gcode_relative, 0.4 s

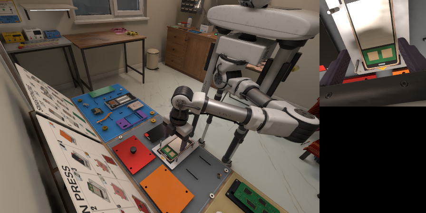R 627 22 56, 0 0 -100, 0 100 0, 81. Base. Camera 975 260 556, -57 -55 -61, -73 68 7

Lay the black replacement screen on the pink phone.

G91 G1 X-6.3 Y-74.8 Z14.1
